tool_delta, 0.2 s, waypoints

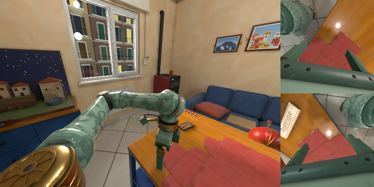R 374 339 -93, 1 100 0, -98 1 -21, 110. L 94 341 270, 0 100 -1, 47 1 88, 110. Base. Head 53 20. Camera 461, 0 34 94, 100 0 0

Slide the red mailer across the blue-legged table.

R501499500500500500500 L499499500500500500500 B511532502
